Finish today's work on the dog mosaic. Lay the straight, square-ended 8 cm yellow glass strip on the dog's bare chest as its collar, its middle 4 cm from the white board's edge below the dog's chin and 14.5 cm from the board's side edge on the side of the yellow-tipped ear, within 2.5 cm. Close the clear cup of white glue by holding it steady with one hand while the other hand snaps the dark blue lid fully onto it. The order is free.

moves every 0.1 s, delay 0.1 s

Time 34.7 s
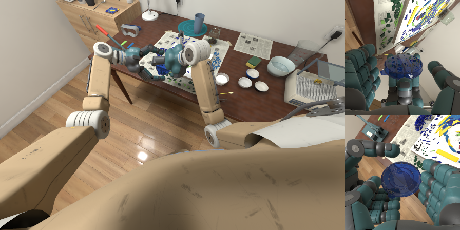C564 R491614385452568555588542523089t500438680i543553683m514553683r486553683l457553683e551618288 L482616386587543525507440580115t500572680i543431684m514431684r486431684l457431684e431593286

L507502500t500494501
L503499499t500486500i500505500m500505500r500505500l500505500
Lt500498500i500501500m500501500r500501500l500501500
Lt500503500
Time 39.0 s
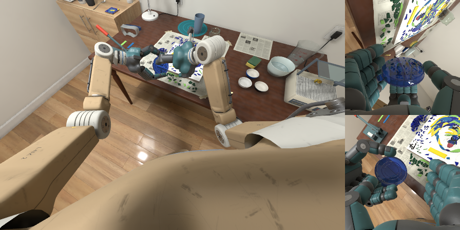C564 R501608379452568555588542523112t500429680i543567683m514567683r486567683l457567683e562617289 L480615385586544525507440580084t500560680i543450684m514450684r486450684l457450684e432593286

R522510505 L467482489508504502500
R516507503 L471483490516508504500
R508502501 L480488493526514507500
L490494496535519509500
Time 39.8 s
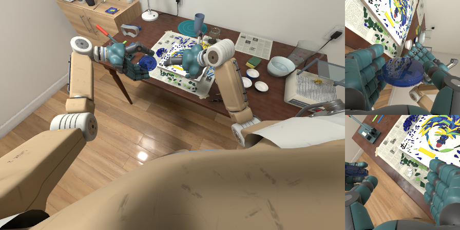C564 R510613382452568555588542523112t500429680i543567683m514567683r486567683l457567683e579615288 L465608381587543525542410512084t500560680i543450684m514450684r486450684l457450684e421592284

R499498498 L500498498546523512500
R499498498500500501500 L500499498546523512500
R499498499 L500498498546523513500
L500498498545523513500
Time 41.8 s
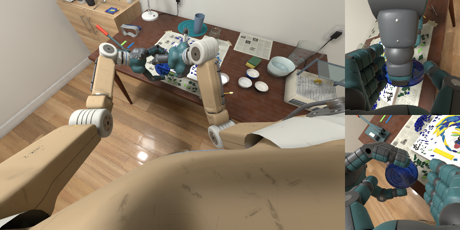C564 R495609380452568556587543524112t500429680i543567683m514567683r486567683l457567683e555618287 L485618387586544524492559420084t500560680i543450684m514450684r486450684l457450684e434592288

R497502501
R495506504
R492509507
R491511509
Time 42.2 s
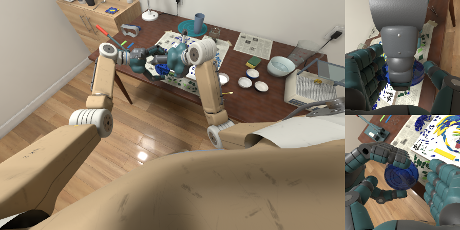C564 R493611382451568555587543524112t500429680i543567683m514567683r486567683l457567683e554618287 L485618387586544524492559420084t500560680i543450684m514450684r486450684l457450684e434592288

R493509507
R495505504500500500500
R497501501
hold
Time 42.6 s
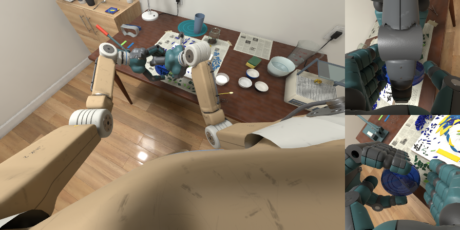C564 R491616385451568555587543524112t500429680i543567683m514567683r486567683l457567683e551618287 L485618387586544524492559420084t500560680i543450684m514450684r486450684l457450684e434592287

hold
Rt500503500i500497500m500497500r500497500l500497500
Rt500508500i500491500m500491500r500491500l500491500
Rt500512500i500488500m500488500r500488500l500488500
Rt500512500i500488500m500488500r500488500l500488500
Rt500512500i500488500m500488500r500488500l500488500
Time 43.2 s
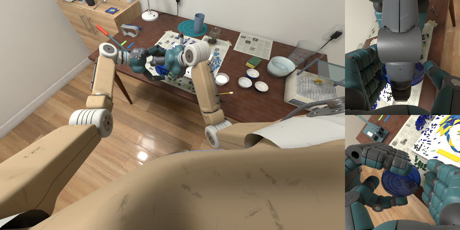C564 R491615385451568555587543524100t500434680i543560683m514560683r486560683l457560683e551618287 L485618387586544524492559420084t500560680i543450684m514450684r486450684l457450684e434592287

Rt500499500i500488500m500488500r500488500l500488500
R500499499t500498500i500488500m500488500r500501500l500488500
Rt500505500i500501500m500501500r500501500l500501500
Rt500511500i500501500m500502500r500502500l500501500
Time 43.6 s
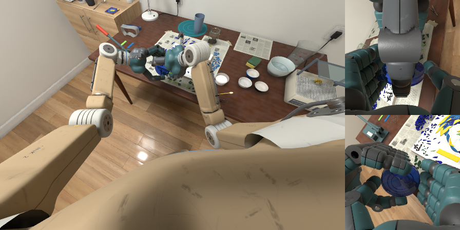C564 R491616385452568555587543524087t500436680i543549684m514549684r486549684l457549684e551618287 L485618387586544524492559420084t500560680i543450684m514450684r486450684l457450684e434592288

Rt500516500i500499500l500500499
Rt500513500m500498500r500499500
Rm500496500r500497500l500496500
Rt500510500
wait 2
Lt500495500i500502500m500502500r500502500l500502500
Lt500499500i500499500m500500499r500499500l500499500
Lt500501500m500499500
Lt500502500i500498500m500498500r500498500l500498500
Lt500502500i500498500m500498500r500498500l500498500
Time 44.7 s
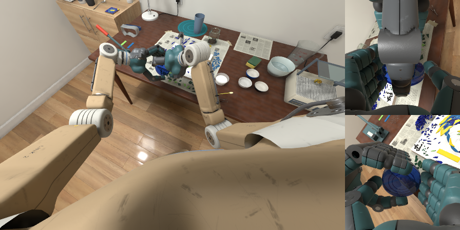C564 R490615385451568555587543524086t500440680i543552684m514552684r486552684l457552684e551618287 L485618387586544524492559420087t500561680i543448684m514448684r486448684l457448684e434592288

Lt500503500i500497500m500497500r500497500l500497500
Lt500509500i500489500m500487500r500487500l500489500
Lt500513500i500486500m500486500r500483500l500486500
Lt500509500r500488500
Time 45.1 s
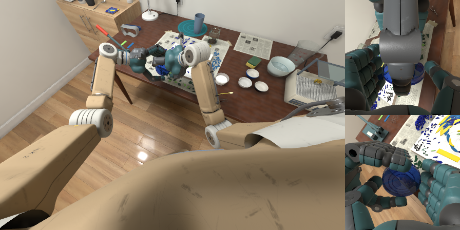C564 R491616385451568555587543524086t500440680i543552684m514552684r486552684l457552684e551618287 L485618387586544524492559420099t500566680i543441684m514441684r486441684l457441684e434592288

Lt500504500r500494500
Lt500499500r500498500
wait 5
R502498499 L498497497
R507498501 L494495496
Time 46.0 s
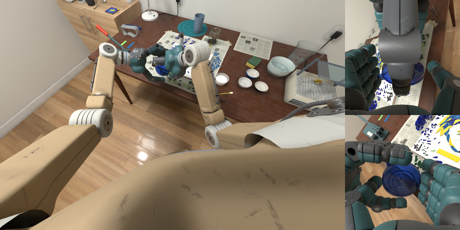C564 R491616385451568555587543524086t500440680i543552684m514552684r486552684l457552684e551618287 L485618387586544524492559420112t500571680i543433684m514433684r486433684l457433684e434592287

R516498503 L489493495
R525499506500499499500 L484490494
R532501507500496497500 L481489493500500499500
R536503508499493495500 L481490493499499498500
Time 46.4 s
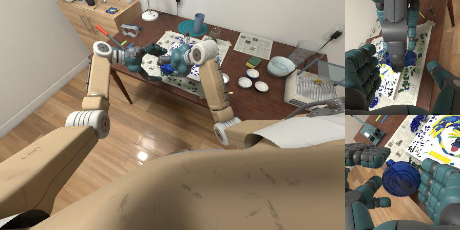C564 R499616388451568554587542525086t500440680i543552684m514552684r486552684l457552684e561617290 L480615385586544525493559420112t500571680i543433684m514433684r486433684l457433684e431592286

R540504509498490493500 L484493495497497496500
R543505510498487491500 L487496498495495493500
R544506510498486489500 L491500499493494491500
R543506510498486489500 L493503499492492490500
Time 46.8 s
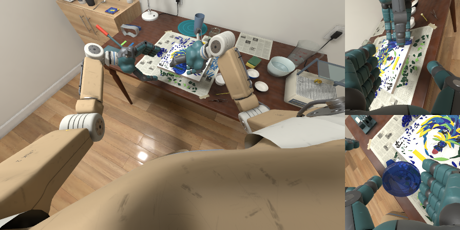C564 R517619392452576544586533538086t500440680i543552684m514552684r486552684l457552684e585608298 L473613384588539527502555416112t500571680i543433684m514433684r486433684l457433684e426594284

R542506509498485489500 L493504500492491489500
R543506509498486489500 L494504500492492488500
R544506510498486489500 L494504500491492488500
R544507510498486489500 L494503501491491489500
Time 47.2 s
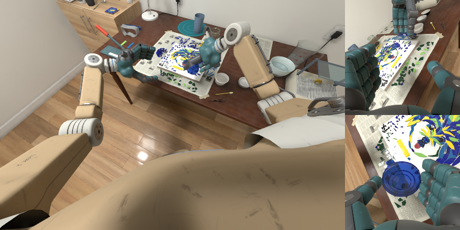C564 R537622397456584531580521556086t500440680i543552684m514552684r486552684l457552684e600596305 L470615385590528534521542411112t500571680i543433684m514433684r486433684l457433684e424597280

R543507509498486489500 L494503500492491489500
R543506510498486489500 L494503499492491489500
R543506509498487489500 L494503500492492489500
R543506509498486489500 L495503501492492489500
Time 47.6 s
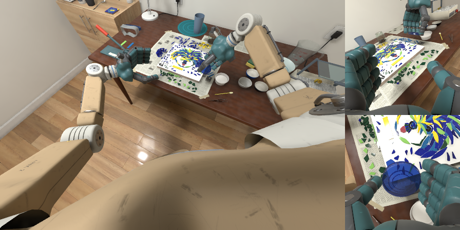C564 R556626402464591519568512572086t500440680i543552684m514552684r486552684l457552684e604587311 L468617386588518543539524411112t500571680i543433684m514433684r486433684l457433684e424601276

R543506510498486488500 L495504500491491489500
R542506510498486488500 L495503500492491489500
R543506509498486488500 L495503500492491489500
R543505508499486488500 L495502500492492489500
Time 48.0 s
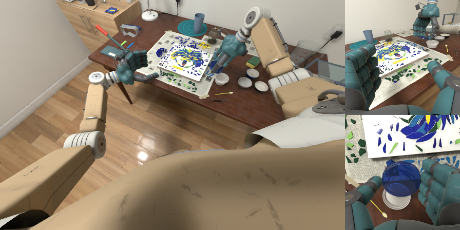C564 R576630406476597509551505586086t500440680i543552684m514552684r486552684l457552684e603580318 L465620387584510553553505415112t500571680i543433684m514433684r486433684l457433684e425605271

R543505509499486488500 L495503500492492489500
R542505509498487488500 L495503500492491489500
R540507509499487488500 L495503500491491489500
R536510508499488489500 L494502500492491489500
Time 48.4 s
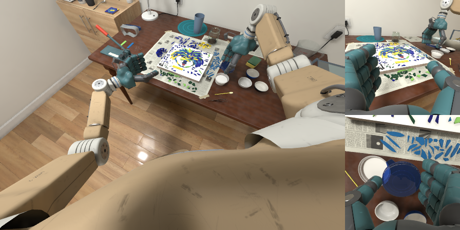C564 R595633411490599502533502595086t500440680i543552684m514552684r486552684l457552684e599574325 L463622388578504563563485424112t500571680i543433684m514433684r486433684l457433684e427609266

R527513505499491491500 L495502500492491489500
R513515501500495494500 L495503500492492489500
R504515499501498497500 L496501500494493491500
R500512498 L497500500495495494500
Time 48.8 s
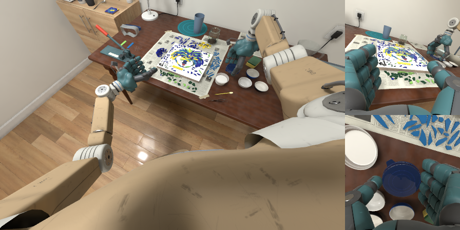C564 R605640413499600499521501598086t500440680i543552684m514552684r486552684l457552684e593569330 L461624389569500572568465435112t500571680i543433684m514433684r486433684l457433684e430612260

R499505498 L499499499497497496500
L499499498
hold
hold
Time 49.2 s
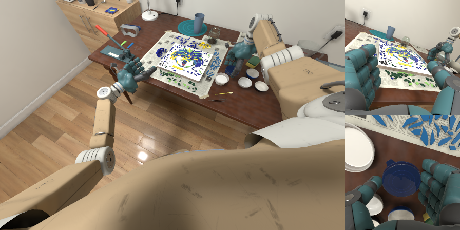C564 R606643413499600500521500598086t500440680i543552684m514552684r486552684l457552684e592570331 L460624389566500575568459439112t500571680i543433684m514433684r486433684l457433684e432614258

L500498499
R499498497
R499499497
R499500497
R499501497
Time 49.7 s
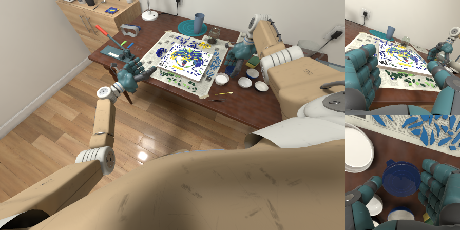C564 R606643413499600500521500598086t500440680i543552684m514552684r486552684l457552684e592570331 L460624389566500575568459439112t500571680i543433684m514433684r486433684l457433684e432613259

R499501497
R499502496
R499502496
R499502496
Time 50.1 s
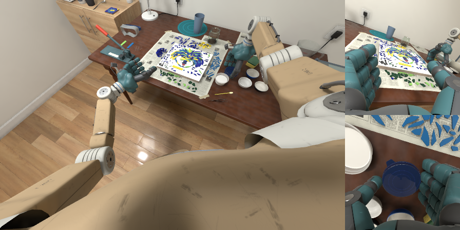C564 R606646413499600500521501598086t500440680i543552684m514552684r486552684l457552684e591570331 L460624389566500575568459439112t500571680i543433684m514433684r486433684l457433684e432613259

R498502497
R499502497
R499502496
R498497496
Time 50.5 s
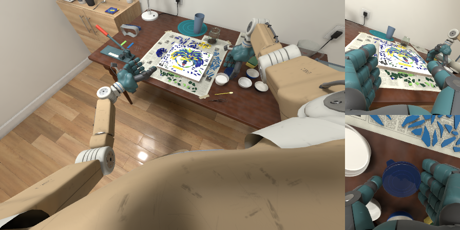C564 R606647414499600500521500598086t500440680i543552684m514552684r486552684l457552684e590570332 L460624389566500575568459439112t500571680i543433684m514433684r486433684l457433684e432613259

R499496495
hold
hold
R499497496
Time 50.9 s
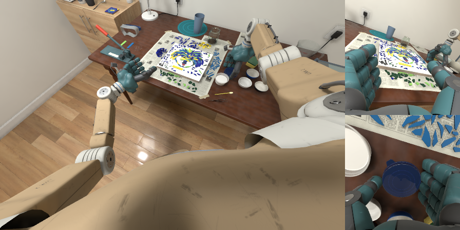C564 R605647413500600500521500598086t500440680i543552684m514552684r486552684l457552684e590570331 L460624389566500575568459439112t500571680i543433684m514433684r486433684l457433684e432613259

hold
Rt500507500i500497500m500497500r500497500l500497500
Rt500502500i500499500m500499500r500499500l500499500
Rt500499500i500501500m500501500r500501500l500501500
Rt500499500i500502500m500502500r500502500l500502500
Rt500498500i500502500m500502500r500502500l500502500
Rt500497500i500503500m500503500r500503500l500503500
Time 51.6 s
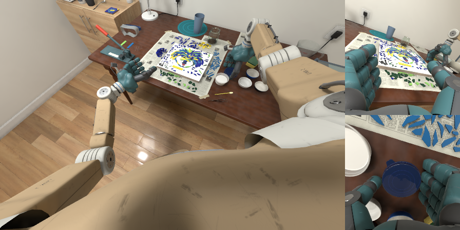C564 R605647413500600500521500598089t500439680i543553684m514553684r486553684l457553684e590570332 L460624389566500575568459439112t500571680i543433684m514433684r486433684l457433684e432613259

Rt500493500i500508500m500508500r500509500l500508500
Rt500492500i500510500m500510500r500511500l500510500
Rt500495500r500508500
Rt500498500
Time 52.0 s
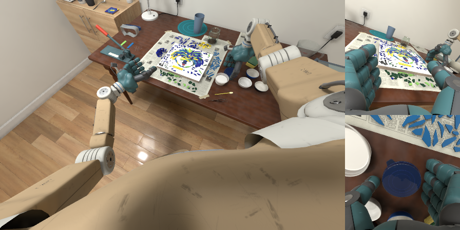C564 R605647413499600500521500598103t500433680i543562684m514562684r486562684l457562684e590570332 L460624389566500575568459439112t500571680i543433684m514433684r486433684l457433684e432613259

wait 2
R499496496
R499491496
R500485496
R500478497
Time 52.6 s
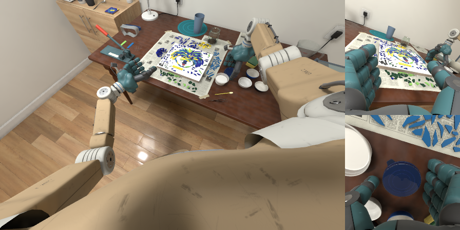C564 R605646413499600500521500598106t500432680i543564684m514564684r486564684l457564684e591570331 L460624389566500575568459439112t500571680i543433684m514433684r486433684l457433684e432613259

R498474496
R496474495500497500500
R495478492500494500500
R491486489500490500500
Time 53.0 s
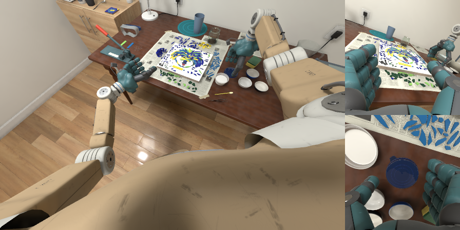C564 R605637413500600500519500598106t500432680i543564684m514564684r486564684l457564684e595570329 L460624389566500575568459439112t500571680i543433684m514433684r486433684l457433684e432613259

R487493486500486500500
R485497485500484500500
R484497484500484500500
R485498484499483501500
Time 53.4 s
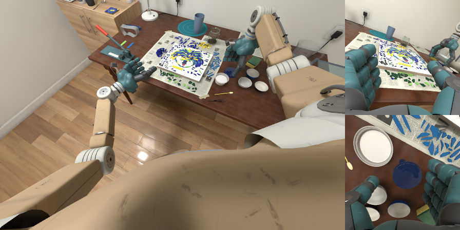C564 R600633408500600501499499600106t500432680i543564684m514564684r486564684l457564684e599575324 L460624389566500575568459439112t500571680i543433684m514433684r486433684l457433684e432613259

R485498484499483501500
R484498484500483500500
R484498484500483500500
R485498484499483500500
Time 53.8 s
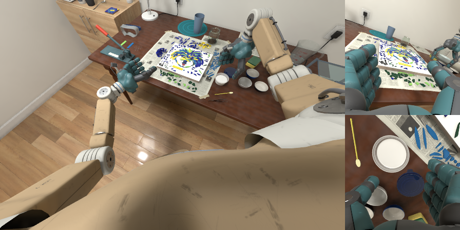C564 R593633402500600501473499596106t500432680i543564684m514564684r486564684l457564684e602579319 L460624389566500575568459439112t500571680i543433684m514433684r486433684l457433684e432613259

R485498484499483500500
R485498485500484501500
R486498486500486501500
R490498489499489500500
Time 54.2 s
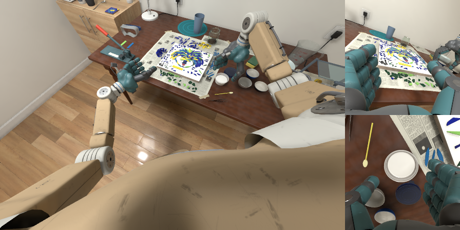C564 R587633396500600501449499586106t500432680i543564684m514564684r486564684l457564684e604583315 L460624389566500575568459439112t500571680i543433684m514433684r486433684l457433684e432613259

R493498493499492500500
R497498496
hold
R500498498
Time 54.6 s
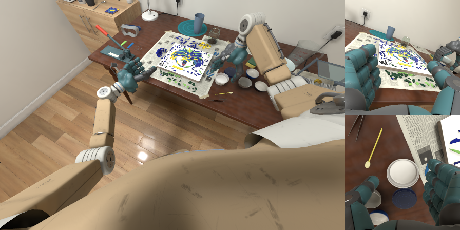C564 R584634393500600500439500579106t500432680i543564684m514564684r486564684l457564684e604585313 L460624389566500575568459439112t500571680i543433684m514433684r486433684l457433684e432613259

hold
R499498499
R498500499
R496504499
R496510499
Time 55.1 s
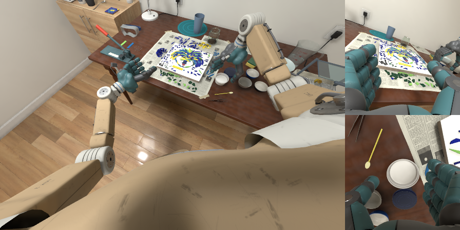C564 R584634393500600500439500579106t500432680i543564684m514564684r486564684l457564684e603585313 L460624389566500575568459439112t500571680i543433684m514433684r486433684l457433684e432613259

R497515499
R498517498
R499517499
R499513498501500500500
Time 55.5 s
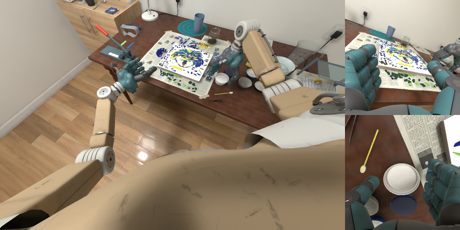C564 R582641393500600500439500579106t500432680i543564684m514564684r486564684l457564684e601588313 L460624389566500575568459439112t500571680i543433684m514433684r486433684l457433684e432613259

R499508498
R500502499
hold
hold
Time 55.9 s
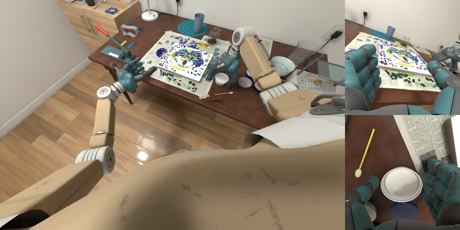C564 R582646393500600500439500579106t500432680i543564684m514564684r486564684l457564684e600590311 L460624389566500575568459439112t500571680i543433684m514433684r486433684l457433684e432613259

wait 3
R499497498
hold
hold
Rt500501500
Rt500506500i500495500m500495500r500495500l500495500
Rt500512500i500489500m500489500r500489500l500489500
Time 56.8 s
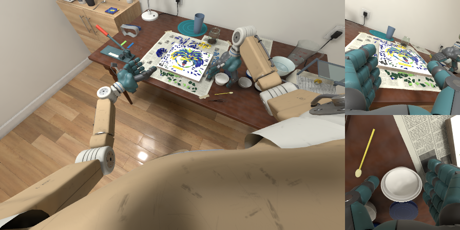C564 R582645393500600500439500579106t500432680i543564684m514564684r486564684l457564684e600590311 L460624389566500575568459439112t500571680i543433684m514433684r486433684l457433684e432613259

Rt500512500i500489500m500489500r500489500l500489500
Rt500512500i500489500m500489500r500489500l500489500
Rt500512500i500489500m500489500r500489500l500489500
Rt500512500i500488500m500488500r500488500l500488500
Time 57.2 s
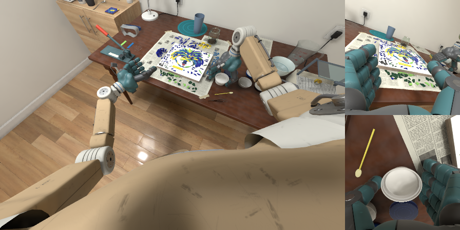C564 R582645393500600500439500579084t500443680i543553684m514553684r486553684l457553684e600590311 L460624389566500575568459439112t500571680i543433684m514433684r486433684l457433684e432613259

Rt500498500i500488500m500488500r500488500l500488500
Ri500487500m500487500r500501500l500487500
Ri500487499m500500499l500487499
Rt500504500i500500499m500500499r500500499l500500499
